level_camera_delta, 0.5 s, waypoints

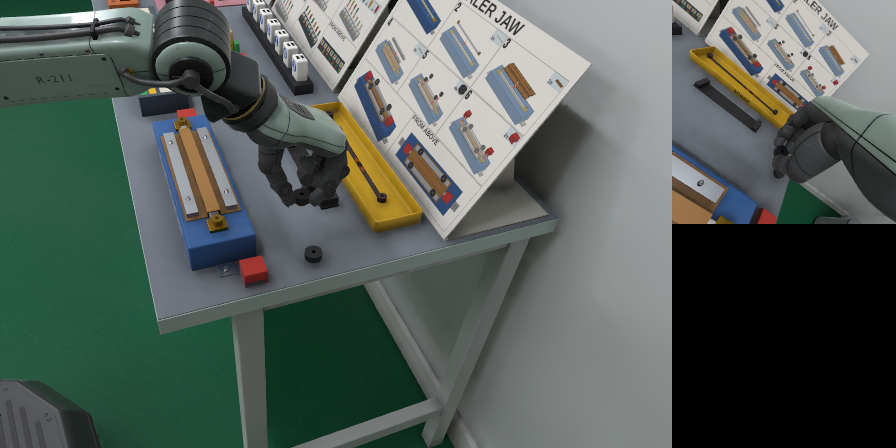R -15 470 567, 1 100 0, 90 -1 44, 13, tips 20 41 148, 31 72 150, 8 73 149, -13 51 68. Base. Camera 1361, 5 68 73, 100 -7 0

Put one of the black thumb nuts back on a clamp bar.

R452486504500434501487t501521493i498490496m500491496r500500500 B500500500
